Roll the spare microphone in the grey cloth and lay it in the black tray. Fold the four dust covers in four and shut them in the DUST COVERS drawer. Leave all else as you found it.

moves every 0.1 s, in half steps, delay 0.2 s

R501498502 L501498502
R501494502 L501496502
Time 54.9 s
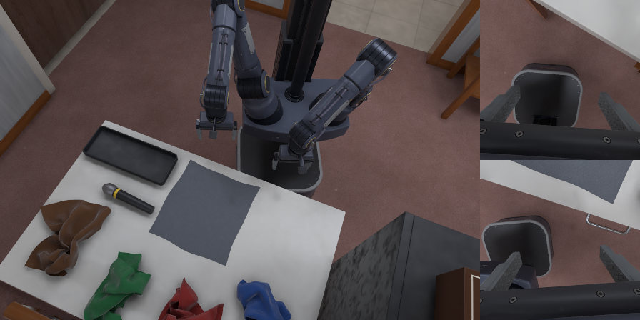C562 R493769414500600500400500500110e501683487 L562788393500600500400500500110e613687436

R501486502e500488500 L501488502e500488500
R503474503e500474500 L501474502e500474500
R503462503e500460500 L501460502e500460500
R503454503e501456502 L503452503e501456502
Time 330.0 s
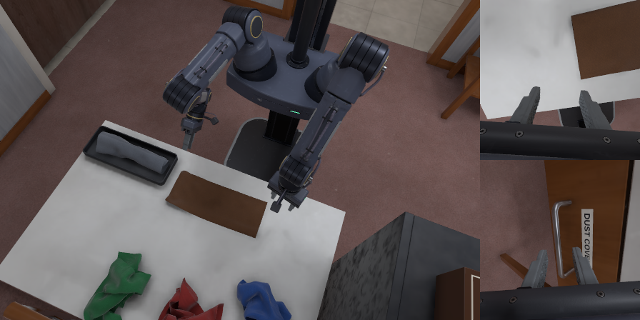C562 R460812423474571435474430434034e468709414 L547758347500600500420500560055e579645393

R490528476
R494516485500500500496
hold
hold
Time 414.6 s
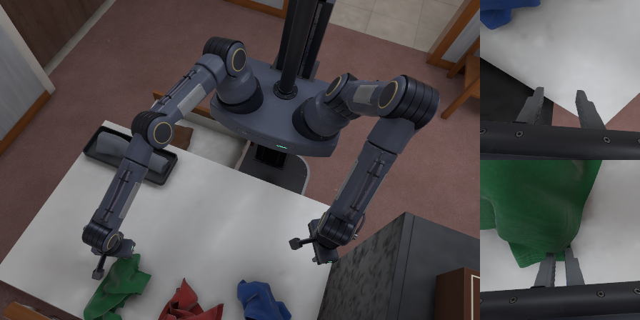C562 R420787310500600500400500509012e451703378 L567752307500600500486500599044e593638356

R509504505500500500495
R509504505
R510504505
hold
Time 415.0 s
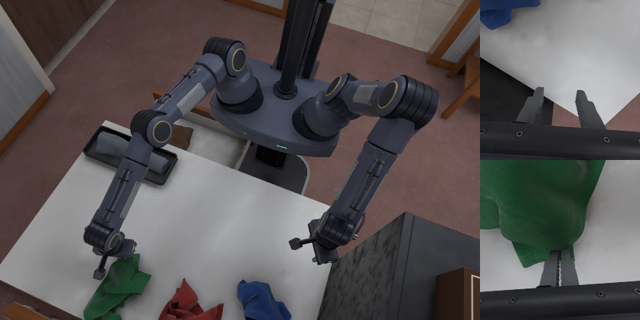C562 R421787310500600499400500509003e451701379 L567752307500600500486500599044e593638356

hold
hold
hold
hold
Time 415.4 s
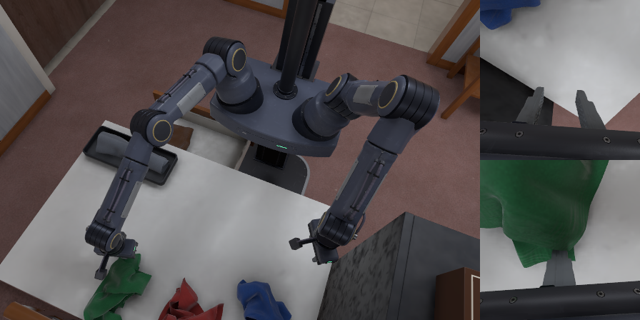C562 R422787310500600499400500509000e451701379 L567752307500600500486500599044e593638356

hold
R501494504
R501486504
R501482504
R501482504500500500512 L501498502
R503488503
R503492503500500500523
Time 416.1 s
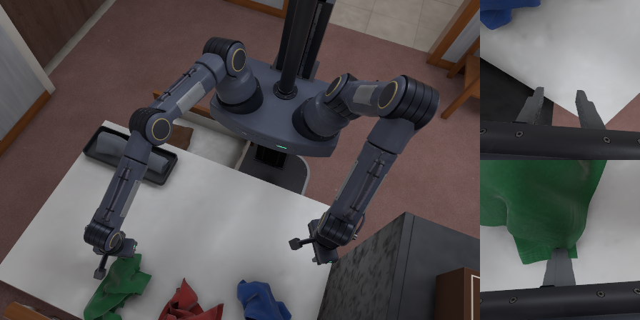C562 R422784310500600500400500509000e450698379 L567752307500600500486500599044e593638356

R506496504
R506496504500500500535
R507496506
R509496505
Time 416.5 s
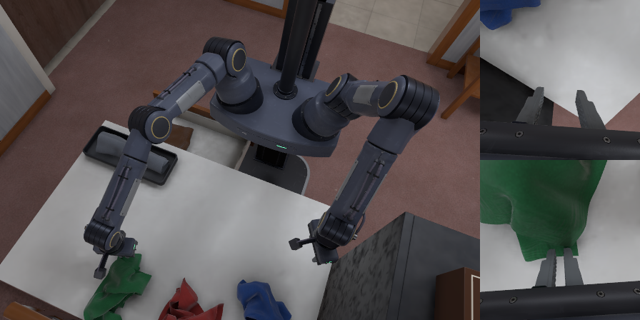C562 R422783311500600500400500509025e450697379 L566752307500600500486500599044e593638356

hold
R503498503
hold
hold
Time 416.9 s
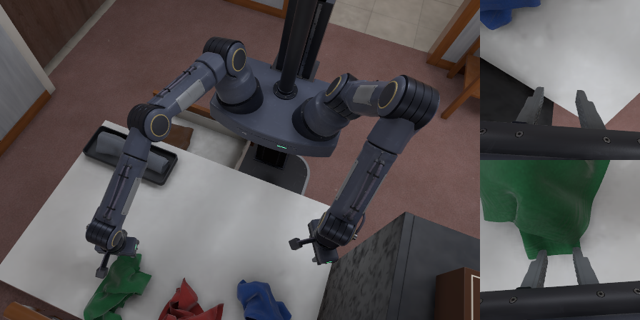C562 R423783311500600500400500509035e450695379 L566752307500600500486500599044e593638356

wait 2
R501500502
R501504502
R501508504
R501508504
R501508504
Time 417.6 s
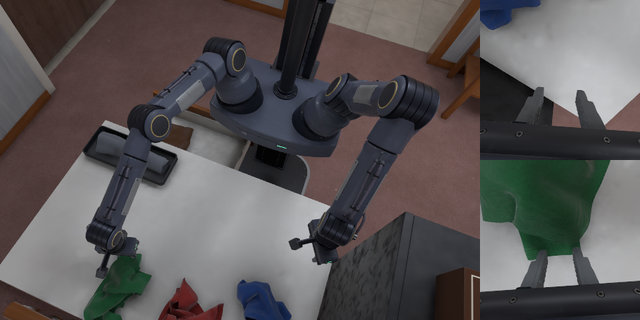C562 R423784311500600500400500509035e450696379 L566752307500600500486500599044e593638356

R501510502
R501512502
R501510502
R501506504
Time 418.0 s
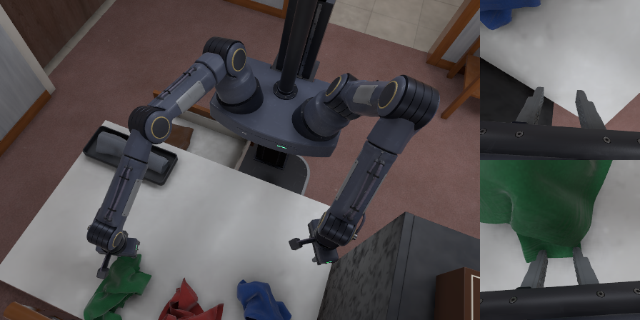C562 R423786311500600500400500509035e450698379 L566752307500600500486500599044e593638356

R501504504
hold
hold
R501504504501500502496
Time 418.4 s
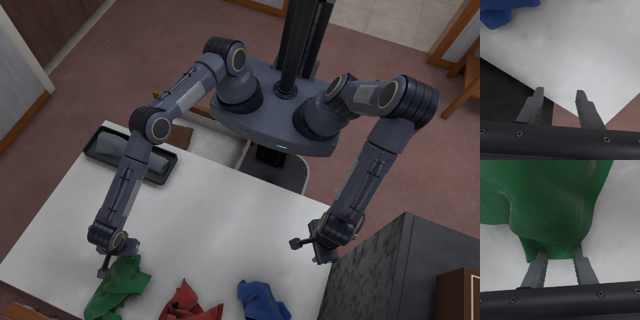C562 R423787311501600500400501509035e450699379 L567752307500600500486500599044e593638356

hold
hold
hold
hold
R501504504
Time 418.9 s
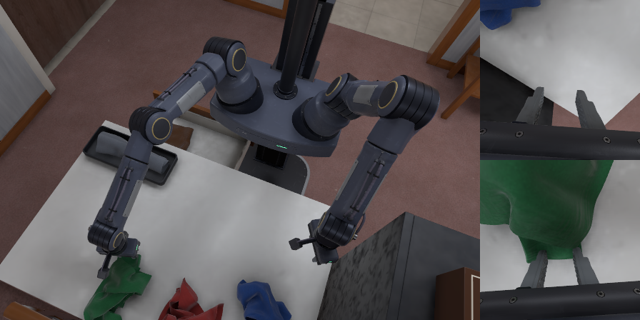C562 R423787311500600500400500509032e450698379 L567752307500600500486500599044e593638356

R501504504500500500497
hold
hold
R500504504501500502497
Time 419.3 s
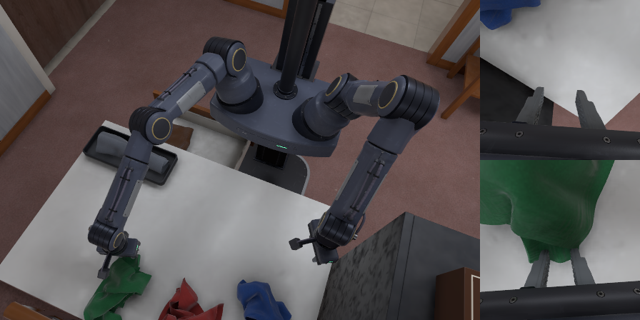C562 R424787311501600499400501509029e450698379 L567752307500600500486500599044e593638356

hold
hold
hold
R500504504500500500497
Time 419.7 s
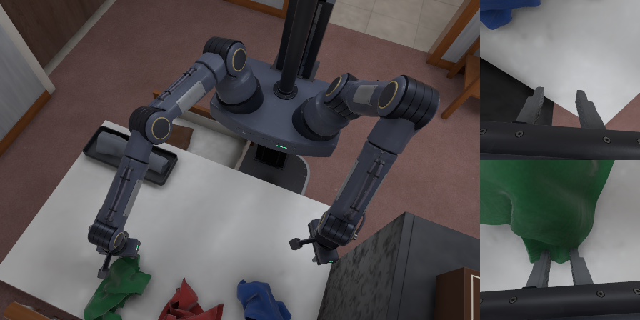C562 R423787311500600499400500509026e450698379 L567752307500600500486500599044e593638356

hold
hold
hold
R501504504503500501497
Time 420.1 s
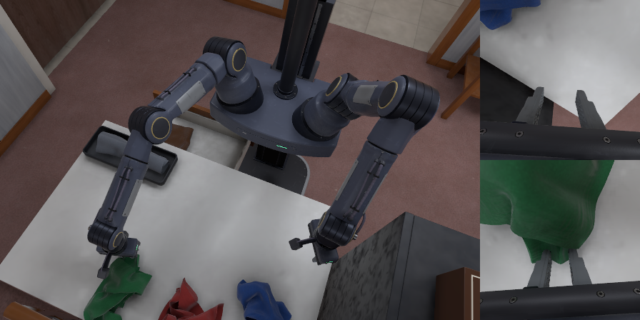C562 R423787311501600499400501509024e450698379 L567752307500600500486500599044e593638356

hold
hold
hold
R501504504500500500497
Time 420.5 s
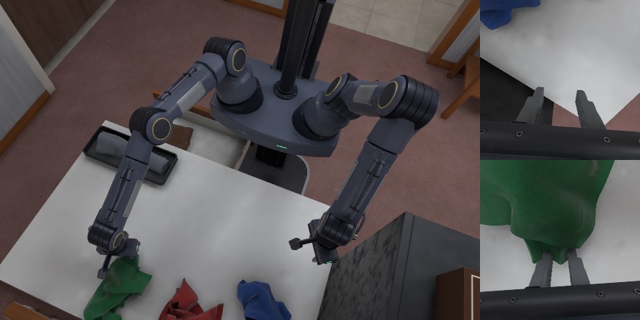C562 R423787311500600500400500509021e451699379 L567752307500600500486500599044e593638356

hold
hold
hold
R500504504501500502497
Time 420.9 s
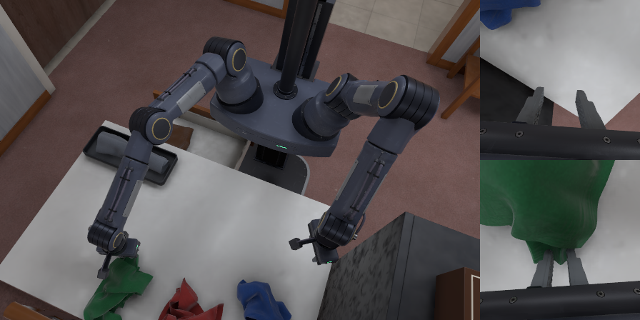C562 R423787311501600500400501509018e450698379 L567752307500600500486500599044e593638356

hold
hold
hold
R501504504500500500497
R501504504500500500497
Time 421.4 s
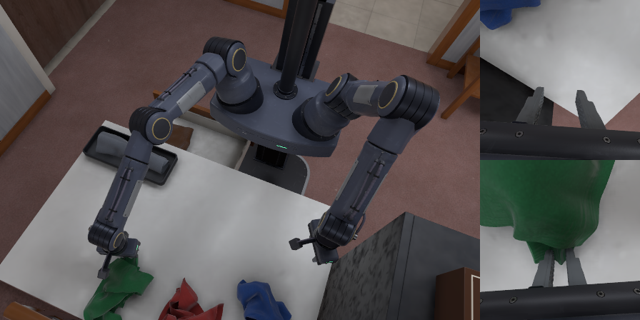C562 R423787311500600500400500509016e450698379 L567752307500600500486500599044e593638356

hold
hold
R500504504500500500494
hold
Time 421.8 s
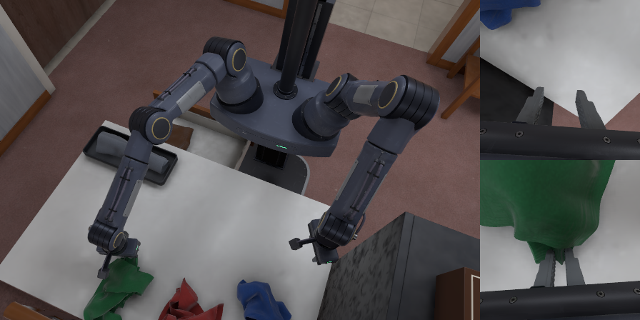C562 R423787311500600499400500509013e450698379 L567752307500600500486500599044e593638356

R500504504501500502504
hold
R501504504503500501495
hold
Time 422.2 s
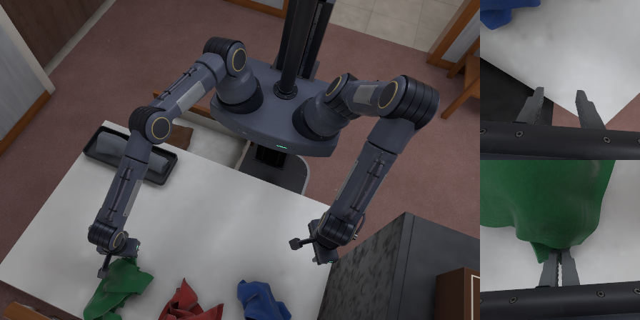C562 R423787311500600499400500509005e450698379 L567752307500600500486500599044e593638356

R501504504500500500500
R501504504
hold
hold
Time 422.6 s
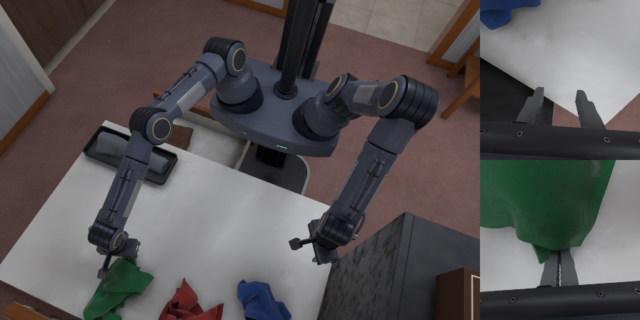C562 R423787311500600499400500509003e450698379 L567752307500600500486500599044e593638356

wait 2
R502490506500498500500e491498506
R503476507500496500500
R504462509500494500500
R508456510500494500500
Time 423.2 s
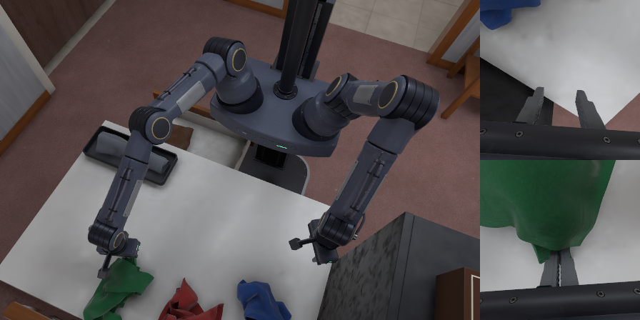C562 R423785311500600500400500508003e449696380 L566752307500600500486500599044e593638356

R511452511500494500500
R511452513500494500500
R512446515500488500500
R514440518500480500500
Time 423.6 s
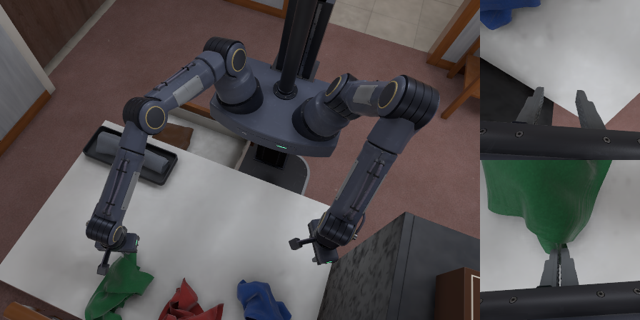C562 R425777313500600500400500504003e448687383 L566752307500600500486500599044e593638356

R519436521502476499500
R522432524502476499500
R525430525500476500500
R525428527500476500500
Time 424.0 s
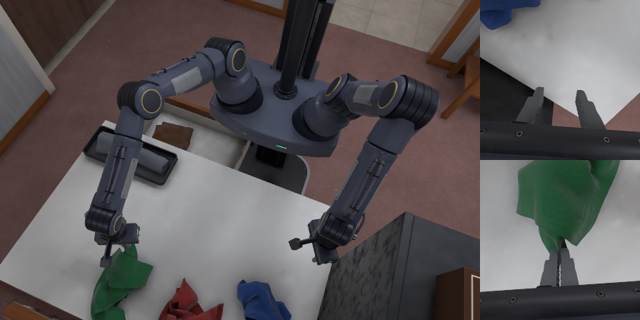C562 R428765316500600500400500490003e447675387 L566752307500600500486500599044e593638356

R530426527500474500500
R533426528502474499500
R535428529502474499500
R537426528500474500500
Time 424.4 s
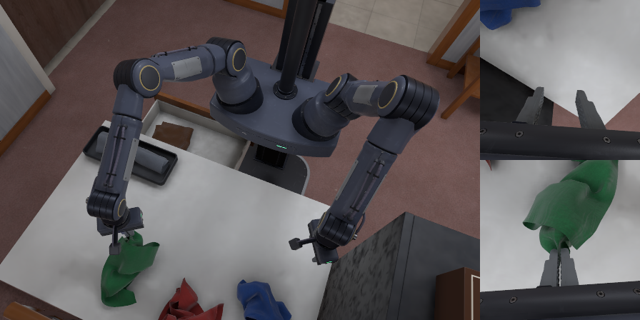C562 R433751321500600499404499473003e448662394 L566752307500600500486500599044e593638356

R540424530500474500500
R545424532500474500500
R549422532501472497500
R551422532501472497500
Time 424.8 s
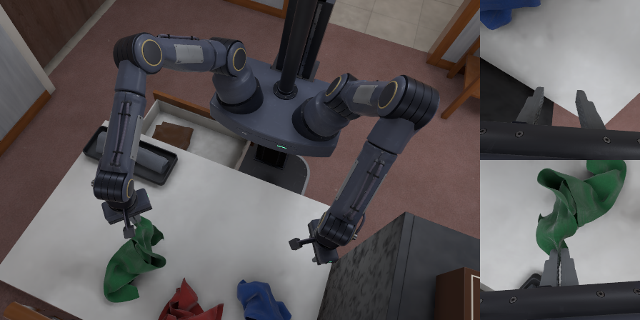C562 R441735327499600500411499455003e450650403 L566752307500600500486500599044e593638356

R553424531500472500500
R555426530500474500500
R555428530500474500500
R551432527502474499500
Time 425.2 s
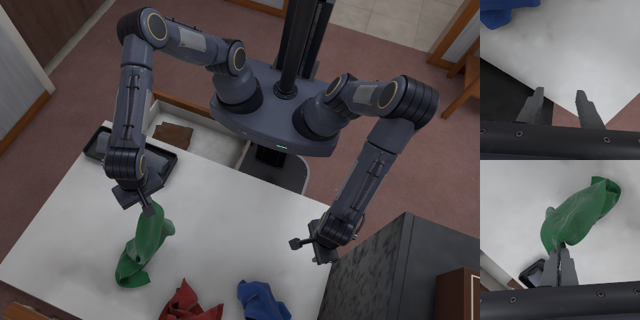C562 R451720333500600499421499439003e454641411 L566752307500600500486500599044e593638356

R551436525500476500500
R551440525500480500500
R553440524500482500500e512484519
R554440524502482499500
